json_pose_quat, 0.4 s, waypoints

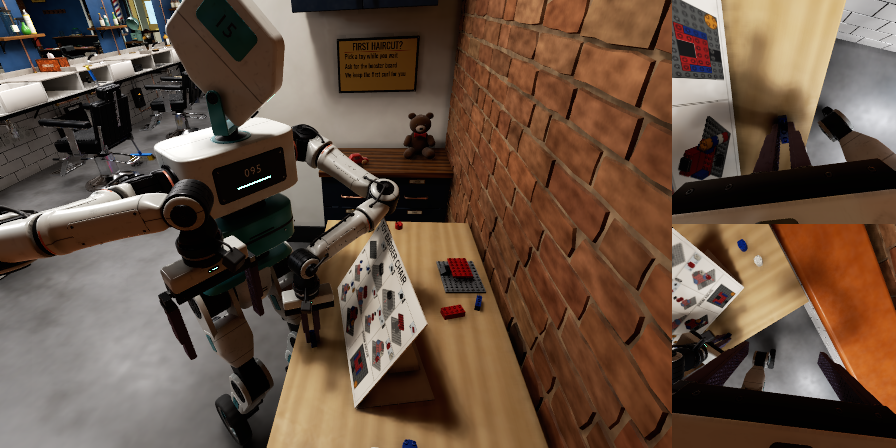R 420 -260 318, 0 0 -100, 0 -100 0, 128. L 337 -11 20, 0 0 -100, -51 -86 0, 14. Base. Camera 907 -415 819, -63 57 -53, 69 72 -5
{"right": {"position": [0.420, -0.260, 0.318], "rotation": [0.000, -1.000, 0.000, 0.000], "gripper": 0.128}, "left": {"position": [0.337, -0.011, 0.020], "rotation": [0.001, -0.964, 0.264, -0.001], "gripper": 0.014}, "base": [0.000, 0.000, 0.000]}

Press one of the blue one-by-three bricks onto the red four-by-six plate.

{"right": {"position": [0.420, -0.260, 0.319]}, "left": {"position": [0.337, 0.003, 0.060], "gripper": 0.000}, "base": [0.000, 0.000, -0.001]}
